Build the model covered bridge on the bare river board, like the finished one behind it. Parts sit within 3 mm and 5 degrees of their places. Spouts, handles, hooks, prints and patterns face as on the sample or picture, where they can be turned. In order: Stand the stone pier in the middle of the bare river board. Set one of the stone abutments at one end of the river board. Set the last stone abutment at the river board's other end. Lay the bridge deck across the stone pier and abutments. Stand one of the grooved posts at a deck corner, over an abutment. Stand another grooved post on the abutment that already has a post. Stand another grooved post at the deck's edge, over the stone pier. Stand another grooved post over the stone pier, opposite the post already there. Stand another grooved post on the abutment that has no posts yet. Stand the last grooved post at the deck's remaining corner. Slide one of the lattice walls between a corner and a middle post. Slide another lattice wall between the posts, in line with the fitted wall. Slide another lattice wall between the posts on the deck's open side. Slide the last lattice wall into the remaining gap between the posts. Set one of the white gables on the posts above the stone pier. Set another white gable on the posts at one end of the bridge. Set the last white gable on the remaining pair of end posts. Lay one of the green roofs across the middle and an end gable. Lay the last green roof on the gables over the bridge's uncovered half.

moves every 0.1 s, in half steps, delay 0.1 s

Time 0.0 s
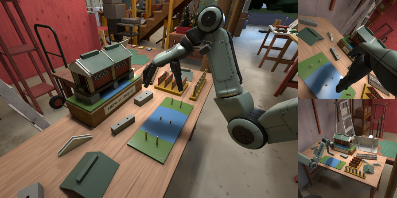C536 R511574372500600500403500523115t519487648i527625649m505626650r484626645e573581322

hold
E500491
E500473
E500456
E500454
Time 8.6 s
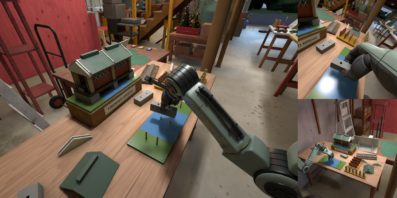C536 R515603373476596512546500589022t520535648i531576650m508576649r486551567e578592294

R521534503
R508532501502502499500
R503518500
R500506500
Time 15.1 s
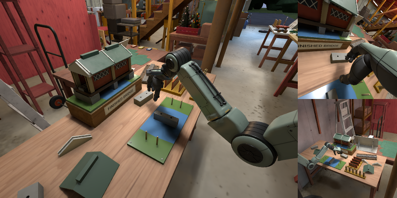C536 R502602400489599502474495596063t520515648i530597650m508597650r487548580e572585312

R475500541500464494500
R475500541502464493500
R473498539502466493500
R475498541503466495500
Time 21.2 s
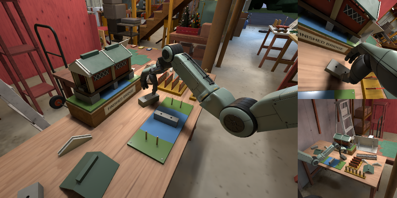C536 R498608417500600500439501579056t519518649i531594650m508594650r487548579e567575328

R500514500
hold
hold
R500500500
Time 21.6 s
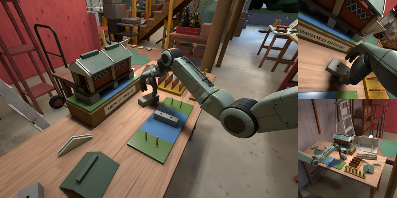C536 R498611417500600500438500579064t519515649i531597650m508598650r487548579e567576328

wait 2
R502516499500498500500
R502532499t500503500i500498500m500498500
R500538500t500506500i500495500m500495500
R500536500t500506500m500495500
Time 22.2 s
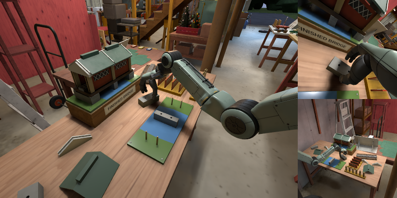C536 R498615417500600500438500578063t519515649i531597650m508597650r487548579e568576327

R502530499t500505500i500495500m500495500
R502520499t500504500i500495500m500495500
R500508500t500503500i500495500m500495500
Rt500503500i500495500m500495500
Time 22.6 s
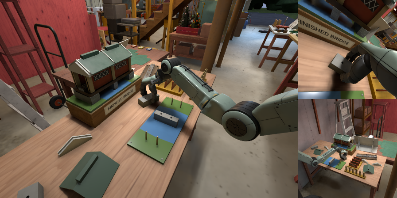C536 R498621417500600500438500578050t520521649i531591650m508591650r487548579e568577326

Rt500499500i500499500m500499500
Rt501511498i499495499m500496498r500500499
Rt502523495i499490498m500491497r500500496
Rt502532492i498486497m499486496
Rt502530493i499486497r500500496
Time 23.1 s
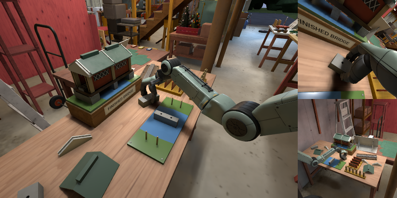C536 R498622417500600500438500578045t520524648i531588650m508588649r487548577e568577326

Rt502530493i499484497m499485496r500500497
R500496500r500500497
R500478500r500501497
R503456497t503530492r500501497
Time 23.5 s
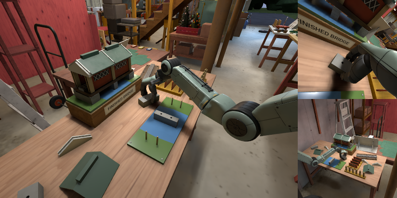C536 R498621417500600500438500578044t519524649i531587650m508587650r487548573e568577326

R516434494500502500500
R529426491500506500500r500501497
R529444491500518500500
R525470492500530500500
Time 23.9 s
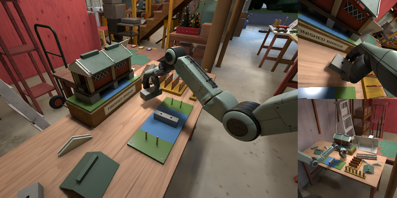C536 R502607415500600500441499581044t519524648i531587650m508587650r486550570e569577326

R523482490499536498500r500501498
R526482490499538498500
R535482488499538498500
R539482487500536500500
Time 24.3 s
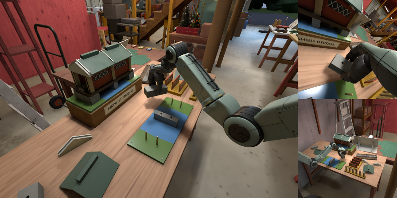C536 R508603413500600500465500594044t520524648i531587650m508587650r486551567e569579323

R541480486502536499500
R541482486500538497500
R541482486499538498500
R541482486499536498500
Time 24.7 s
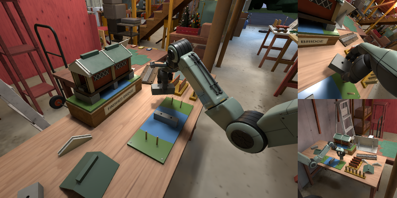C536 R517599410500600501494499600044t519524648i531587650m508587650r486551567e570581319

R541482486499536498500
R541482486499538498500
R536484487499538498500
R530488489499536498500
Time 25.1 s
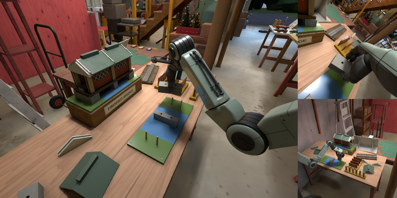C536 R526595407499600500522500597044t519524648i531587650m508587650r486551567e570582318

R525492492499536498500
R522500491499536498500
R526518490499526498500
R532534491500512497500
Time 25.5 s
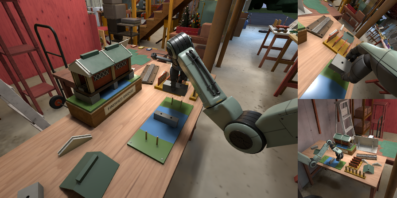C536 R532595405500600500548500588044t520524648i531587650m508587650r486551567e568581319

R523540493
R509536495500502500500
R502522499
hold
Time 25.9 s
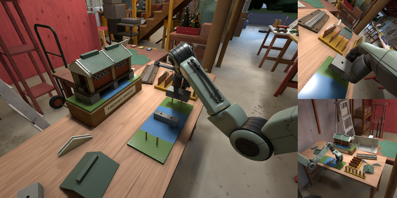C536 R536603404500600500551500586044t519524648i531587650m508587650r486551567e572584315

hold
hold
hold
hold
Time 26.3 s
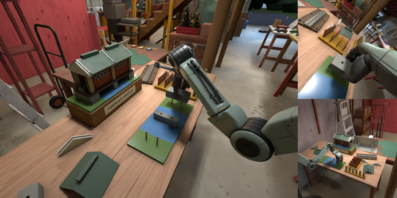C536 R536603404500600500551500586044t519524648i531587650m508587650r486551567e572584315

R499504498
R499510498500500503500
R500512497
R502510499
R500510500
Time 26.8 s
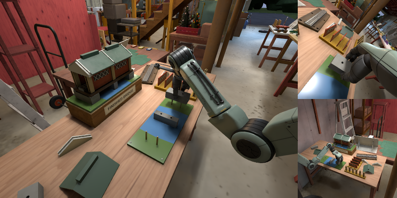C536 R536605404499600500551501586044t519524648i531587650m508587650r486551567e573584314

R500508500
R500506500
hold
hold
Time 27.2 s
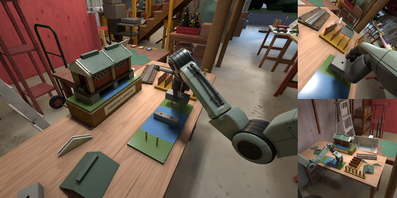C536 R536607404499600500551501586044t520524648i531587650m508587650r486551567e573585314

hold
hold
R500514500
R500532500
R502542499
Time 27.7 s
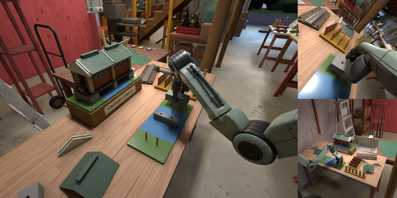C536 R536610404499600500551501586044t520524648i531587650m508587650r486551567e573585313

R502542499
R499532498
R499520498
R500510500
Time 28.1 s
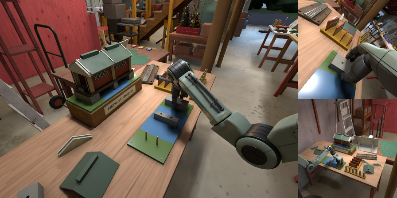C536 R536618404499600500551501586044t520524648i531587650m508587650r486551567e575586311

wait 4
Rt501516497i499492498m500493498
Rt499500500i500499500m500499500
Rt500499500i500501500m500501500
hold
Rt501500500i500501500m500501500
Ri500501500m500501500
Rt500496500i500505500m500505500r500500501
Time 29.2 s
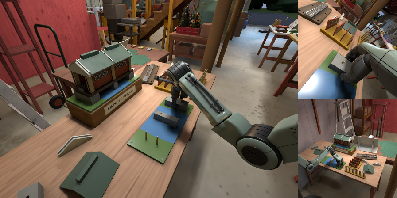C536 R536619404499600500551500586048t520522649i531589650m508589650r486551567e575587311

Rt500492500i500509500m500509500r500498506
Ri500507500m500507500
Rt500496500m500503500r500499506
Rt500499500r500499507
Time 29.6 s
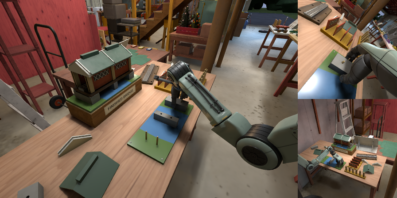C536 R536619404499600500551501586063t520515649i531597650m508597650r487549573e575587311

Rt500501500
Ri499499500r500499504
Rr500500502
hold
hold
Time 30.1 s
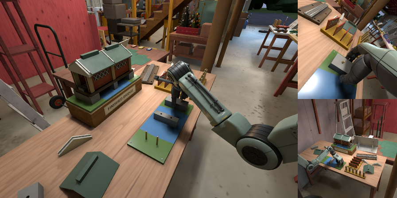C536 R536619404499600500551501586062t520515649i530597650m508597650r487548579e575587311

R500486500
R500466500
R497444497t500499500i500501500m500501500
R492420491
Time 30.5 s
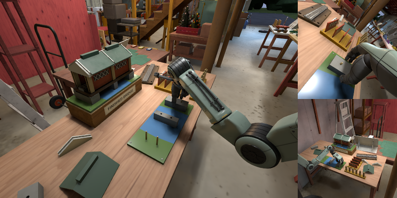C536 R536614404499600500551500586062t520515649i530596650m508597650r487548580e575586312

R481424482500492500500
R469454471499478498500
R459482459499468498500
R447496448500464500500
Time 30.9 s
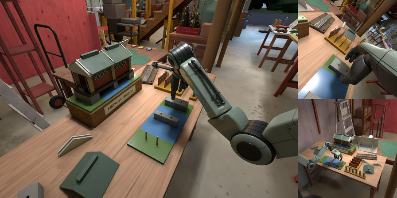C536 R531600399499600500541500591064t519515649i530597650m508598650r487548580e571585313

R441500442500464500500
R440500441500462500500
R440502441500462500500
R440502444498464501500
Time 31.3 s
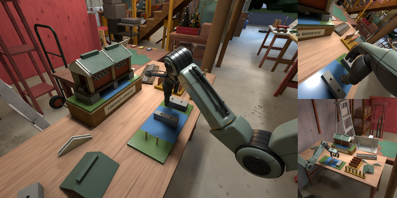C536 R517600386500600500513500599064t519515649i530597650m508598650r487548580e572587306

R441502442498462501500
R440500441498462501500
R440500441498464501500
R440500444498464501500
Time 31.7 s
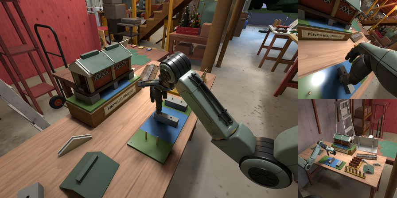C536 R504600373500600500484500599064t519515649i530597650m508598650r487548580e572589300

R440500444498462501500
R441500442500462500500
R441502442500462500500
R441502442498462501500
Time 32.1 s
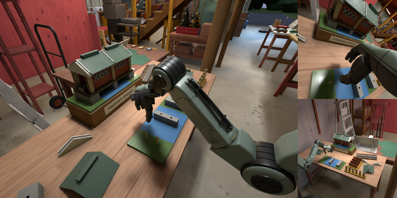C536 R490600360501600500456500590064t519515649i530597650m508598650r487548580e570589297

R441500442498464501500
R440500444498464501500
R440500444498462501500
R440500444498462501500
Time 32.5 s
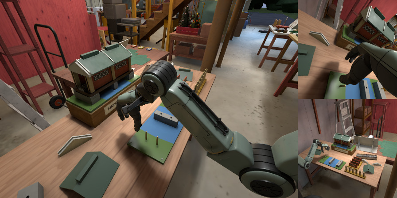C536 R477601347501600500432501574064t519515649i530597650m508598650r487548580e567588295

R441500442498464501500
R441500442500464503500
R440498444500462503500
R440500444498462501500
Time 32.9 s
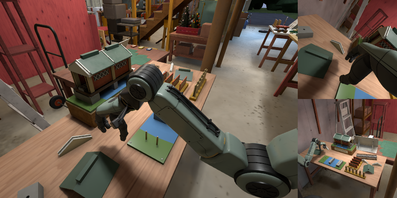C536 R464601333500600500414500551064t519515649i530597650m508598650r487548580e562586294

R440500444498462501500
R440500444498464501500
R440500444498464501500
R441500442500462500500
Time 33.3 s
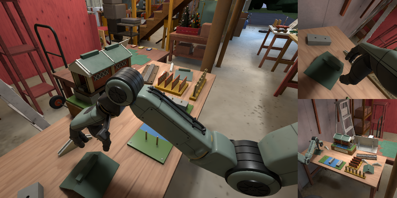C536 R450601320501600500403501524064t519515649i530597650m508598650r487548580e554583294

R440500444500462500500
R439500442498464501500
R440500444498464501500
R440498444500462503500
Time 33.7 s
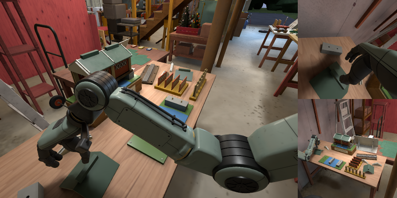C536 R436601307501600500400501495064t519515649i530597650m508598650r487548580e544577293

R440498444500462503500
R440500444498464501500
R443500447498464501500
R449500454498464501500
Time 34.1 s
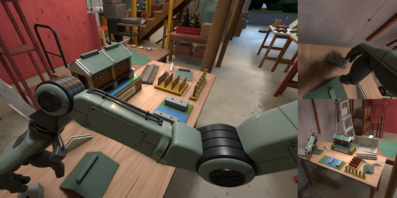C536 R423601294501600501406501466064t519515649i530597650m508598650r487548580e532567292

R457512460498470501500
R464530468498480501500
R476542479498490501500
R489542491
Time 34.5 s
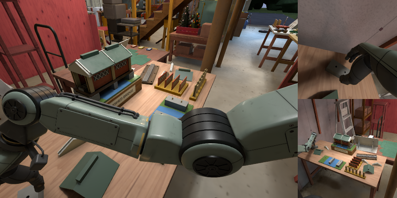C536 R414606285501600500415501448064t519515649i530597650m508598650r487548580e522556291

R497532500
R501514502
hold
R501500502
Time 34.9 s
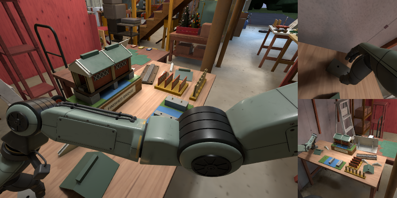C536 R413611285500600500415500447064t519515649i530597650m508598650r487548580e521555291

hold
hold
hold
R498514501501500502500
R498530501t500502500i500498500m500498500
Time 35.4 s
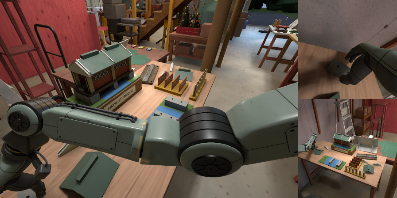C536 R413612285500600500415500447064t519515649i530597650m508598650r487548580e521555291

R500538500t500505500i500495500m500495500
R500538500m500495500
R500530500t500505500i500495500m500495500
R501518502t500504500i500494500m500495500
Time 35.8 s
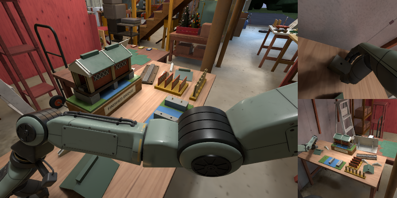C536 R413620285500600500415500447055t520519649i530593650m508593650r487548580e521555291

Rt500504500i500494500m500495500
R500502500t500504500i500494500m500495500
Rt500499500i500500499m500495500
Rt500505499i500497499m500498499
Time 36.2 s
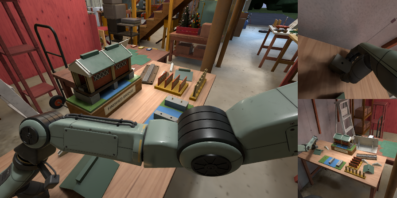C536 R413621285500600500415500447047t520521649i530587650m508588650r487548580e521554291

Rt501517497i500491498m500494498r500500497
Rt502529493i499486497m499489496r500500496
Rt502531493i499484497m499486496
Rt503531492m499485495r500500496
R500496500i498484497
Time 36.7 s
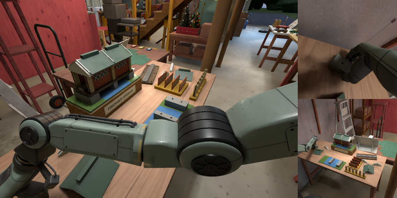C536 R413622285500600500415500447044t519523648i531586650m508587650r487548576e521554291

R500480500r500500497
R503460497i498484496r500501497
R515446484502496499500
R530442468502494499500r500501497
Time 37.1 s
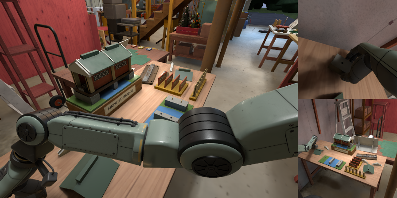C536 R413617285499600500415500447044t519523648i530586650m508587650r487549572e522556291

R545454455500492500500
R553468445499490498500r500501497
R556476443499488498500
R556478443499488498500
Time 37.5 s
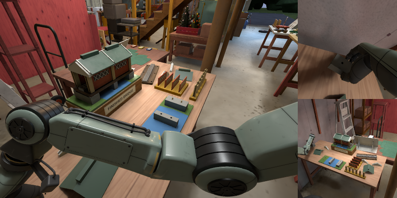C536 R423607276499600501418500442044t519523648i531586650m508587650r487550569e529565286

R558480441500488497500r500502499
R558478439500488497500
R556478440499488498500
R556478443499490498500
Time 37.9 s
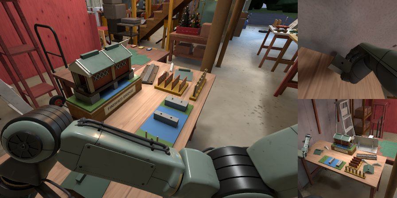C536 R435602263499600501424500435044t519523648i531586650m508587650r486552567e537572281

R558478441499490498500
R558478441500488497500
R556478440500488497500
R553480443499490498500
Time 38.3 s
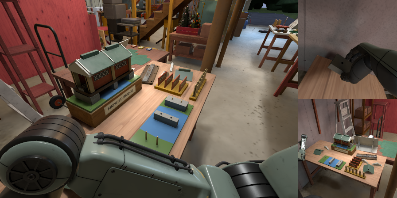C536 R448597250499600501429500429044t519523648i531586650m508587650r486552567e543578276

R544484456499492498500
R530488471499494498500
R515494484
hold
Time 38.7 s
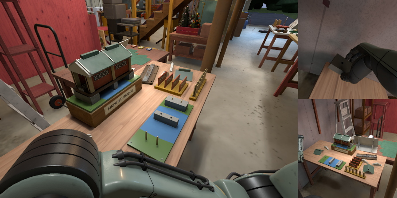C536 R457593240499600500434500425044t519523648i531586650m508587650r486552567e548580272

R500498500500498500500
hold
hold
hold
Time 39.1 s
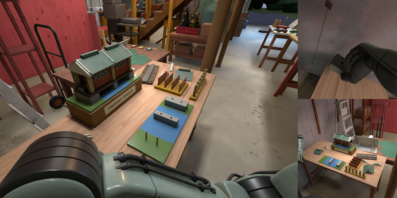C536 R458593239499600500435500424044t519523648i531586650m508587650r486552567e548580272

B500500497
B500500493
B500500486
B500500480
B500500475
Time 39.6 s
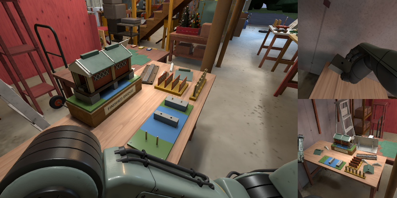C536 R457593243499600500433500426044t519523648i531586650m508587650r486552567e548580274

R500500503 B500500470
B500500465
B500500460
B500500456
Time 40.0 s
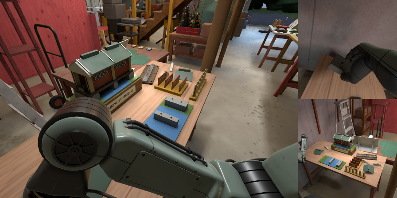C536 R455594258499600500426500432044t519523648i531586650m508587650r486552567e548580281

B500500452
B500500447
R500498503 B500500444
B500500441
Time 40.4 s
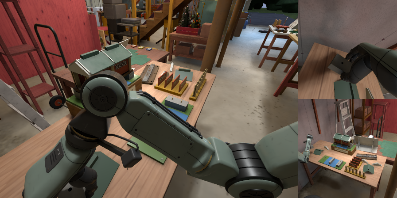C536 R455594283499600500417500444044t519523648i531586650m508587650r486552567e550580291

Rt504530493i498483496m500486496 B500500439
B500500436
B500500434
R500498500500502500500 B500500433
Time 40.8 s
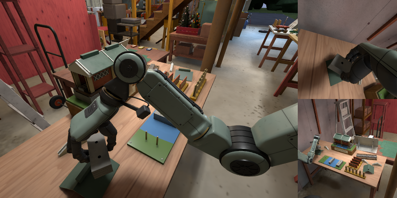C536 R460594315500600500408500461044t520523649i530586650m508586650r486552567e555580305

B500500432
B500500432
B500500432
B500500433
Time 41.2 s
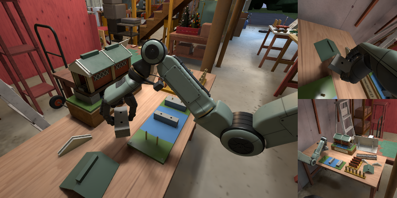C536 R473593348500600500402500482044t520523649i530586650m508586650r486552567e563580318

B500500434
B500500436
B500500438
B500500441
